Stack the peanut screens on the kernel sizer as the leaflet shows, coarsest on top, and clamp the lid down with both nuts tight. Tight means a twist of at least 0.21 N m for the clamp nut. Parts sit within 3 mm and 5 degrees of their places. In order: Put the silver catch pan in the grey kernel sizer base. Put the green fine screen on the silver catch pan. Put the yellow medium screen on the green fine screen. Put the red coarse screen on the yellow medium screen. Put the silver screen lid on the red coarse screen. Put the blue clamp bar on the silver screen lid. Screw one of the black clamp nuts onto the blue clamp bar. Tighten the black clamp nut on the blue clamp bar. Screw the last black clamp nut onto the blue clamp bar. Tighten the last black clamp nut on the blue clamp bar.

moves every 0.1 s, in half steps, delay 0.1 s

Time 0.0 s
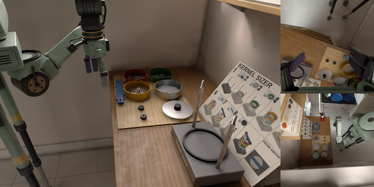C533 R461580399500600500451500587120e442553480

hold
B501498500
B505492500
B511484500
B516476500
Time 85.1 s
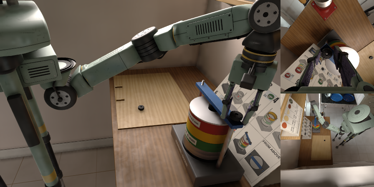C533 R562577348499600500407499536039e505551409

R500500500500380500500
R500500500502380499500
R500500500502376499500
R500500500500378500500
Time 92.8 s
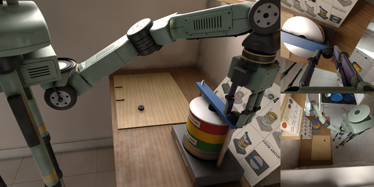C533 R562577348500600500566500425039e502546409

R501502502500380500500e501502502
R500500500500380500500e503504501
R500500500500380500500
R500500500501386502500
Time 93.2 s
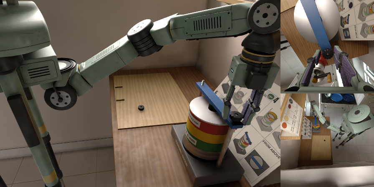C533 R562577348500600500600500504039e502545409

R499498498500430500500
R500500500500472500500
hold
hold
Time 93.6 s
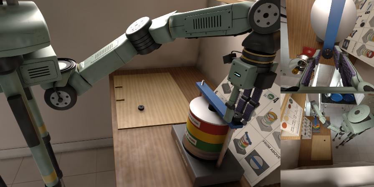C533 R562577348499600500594501535039e501544408

R500500500500502500461
R500500500500512500500
R500500500500552500500
R500500500500594500500
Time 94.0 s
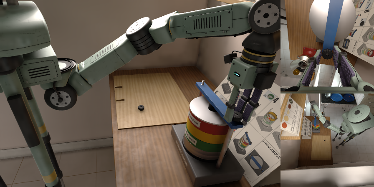C533 R562577348499600500598501521030e502545409

R499500498500618500500
R499500498500624500500
R499500498498624501500
R497500499498622501500
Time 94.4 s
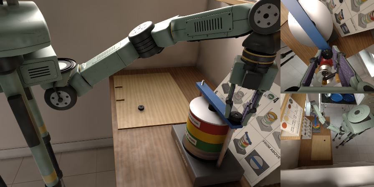C533 R562577348500600500578500438029e504548409

R497500499498620501500
R497500499498622501500
R496500500498624501500
R496500500499622503500
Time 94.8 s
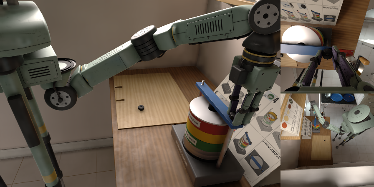C533 R562577348500600500502500400029e505551409

R496500500499624503500
R496500500499620503500
R496500502499622503500
R495500503499622503500
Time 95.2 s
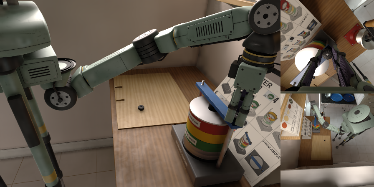C533 R562577348500600500423500436029e507553408

R495500503501622502500
R496500502501622502500
R497500504501620502500
R497500504501622502500
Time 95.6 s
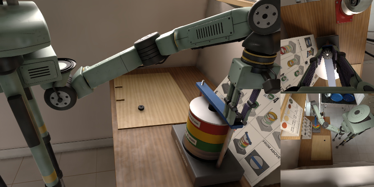C533 R562577348500600500402500519029e508556408

R497500504501622502500e501500502
R497500504501622502500
R499500503501622502500
R500500504501622502500e499498498
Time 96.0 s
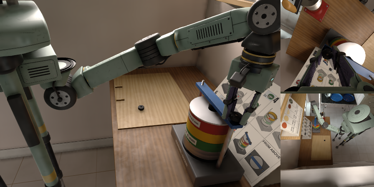C533 R562577348500600500453500588029e508556408

R500500504501622502500
R499500503500620500500
R501500502500622500500e498500501
R501500502500614500500
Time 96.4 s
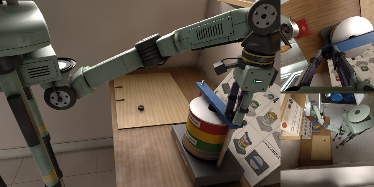C533 R562577348500600500540500592029e508556408

R501500502500572500500
hold
hold
R500500500500500500500
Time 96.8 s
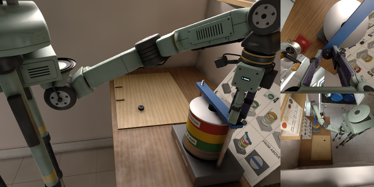C533 R562577348500600500567500575029e508556408

R500500500500500500510
R500500500500498500500
R500498500500488500500
R500498500500448500500
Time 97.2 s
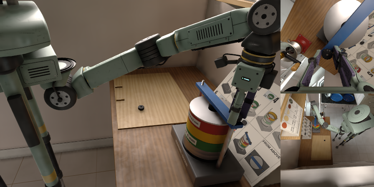C533 R562577348500600500564500577039e508556408

R500500500500406500500
R500500500500384500500
R500500500500378500500
R500500500500376500500
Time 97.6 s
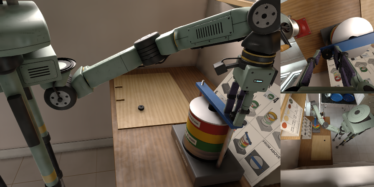C533 R562577348500600500493500600039e507554409

R500500500500376500500
R500500500500378500500e490480503
R500500500500380500500
R500498500500380500500
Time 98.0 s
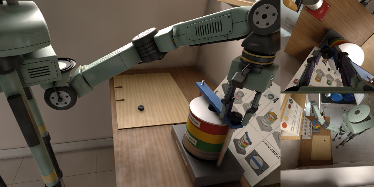C533 R562577348500600500418500557039e505551409

R500500500500378500500
R500500500500380500500
R500500500500380500500
R500500500500378500500
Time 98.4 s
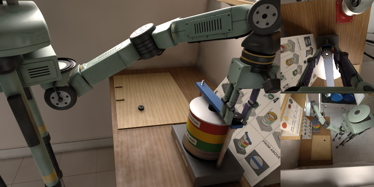C533 R562577348500600500404500472039e504548409

R500500500500378500500
R500500500501380502500
R500498500501378502500e499498498
R500500500502380499500
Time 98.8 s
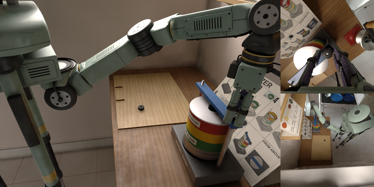C533 R562577348499600500461499408039e502546409

R500502500502376499500e498498501
R500500500500380500500e500502500
R500500500500376500500
R500500500500380500500e502502499
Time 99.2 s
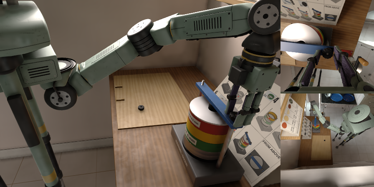C533 R562577348499600500548500412039e502545409

R500498500502380499500
R500500500500378500500e501500502
R500500500500380500500e504504503
R500500500500378500500
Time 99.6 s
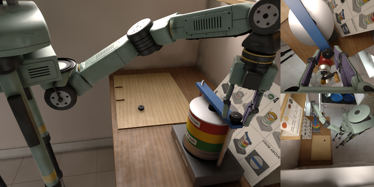C533 R562577348500600500598500482039e502546409

R500500500500386500500
R500500500500426500500
R500500500501474502500
R500500500
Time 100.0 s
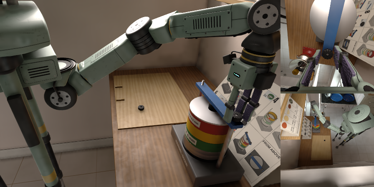C533 R562577348499600500593501536039e501544409

hold
R498500501500502500461
R500500500
R500500500500512500500
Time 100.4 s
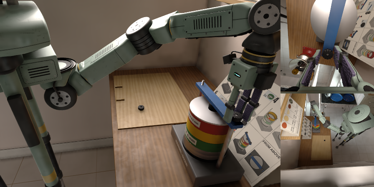C533 R562577348499600500594501535035e501544409

R500500500500552500500
R500500500500596500500
R499500498500618500500
R499500498498622501500
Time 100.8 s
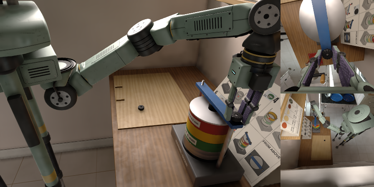C533 R562577348499600501598501479029e503546409

R497500499498624501500
R497500499498622501500
R497500499498622501500
R497500499498622501500
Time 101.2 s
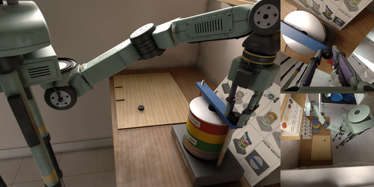C533 R562577348500600501545501411029e504549409

R497500499498624501500
R496500500498622501500
R496500500499624503500
R496500500499624503500
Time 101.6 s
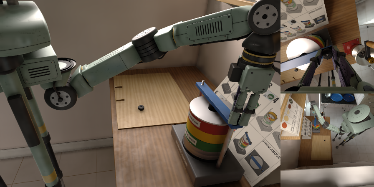C533 R562577348500600500458500409029e506552409

R496500502499622503500
R496500502499622503500
R496500502501622502500
R496500502501622502500
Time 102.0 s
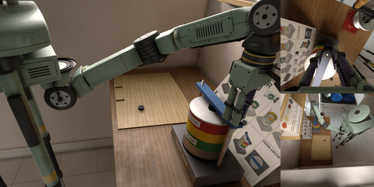C533 R562577348500600500403500475029e507555408

R497500504501622502500
R497500504501622502500
R497500504501622502500
R497500504501620502500e500498500
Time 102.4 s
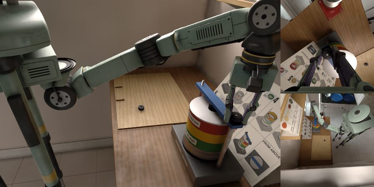C533 R562577348500600500420500560029e508556408

R499500503501620502500
R499500503501622502500
R499500503501624502500e497500499
R499500503500622500500
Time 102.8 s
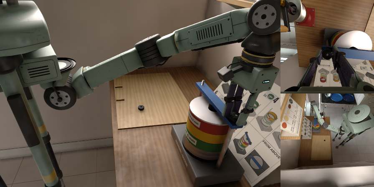C533 R562578348500600500497500600029e508556408

R501500502500618500500e498496501
R501500502500614500500
R501500502500572500500
R500500500500528500500
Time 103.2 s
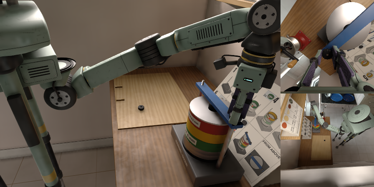C533 R562578348500600500565500576029e508556408

hold
hold
R500500500500498500510
R500500500500488500500
R500500500500448500500
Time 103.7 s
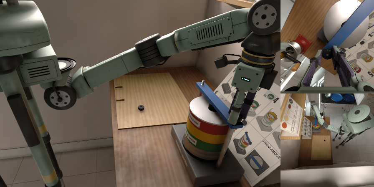C533 R562578348500600500566500576031e508556408

R500498500500406500500
R500500500500384500500
R501500502500382500500
R501500502500380500500
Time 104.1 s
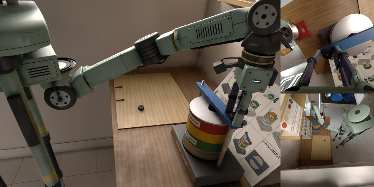C533 R562578348500600500504500600039e507554409

R500500500500380500500
R500500500500382500500
R500500500500382500500
R500500500500380500500
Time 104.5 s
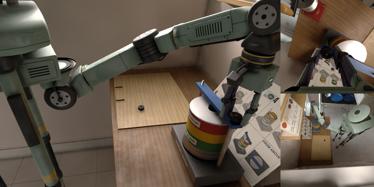C533 R562578348500600500426500567039e506552409

R499500498500378500500
R500500500501378502500
R500498500500380500500
R500498500502378499500e487478497
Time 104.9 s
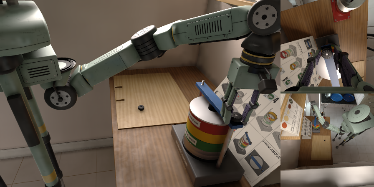C533 R562578348499600500401499485039e504549409

R500500500500380500500
R500500500500382500500
R500500500500380500500e496494500
R500500500500380500500
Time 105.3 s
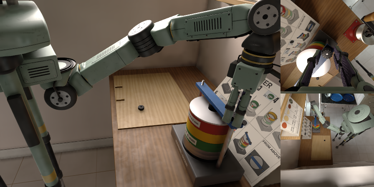C533 R562578348499600500448500415039e502546409

R500500500500386500500e497496499
R500500500500430500500
R500500500500474500500
hold
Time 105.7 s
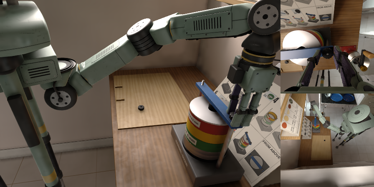C533 R562578348500600500510500401039e502545409

hold
R500500500500502500461
R500500500500512500500
R500500500500550500500
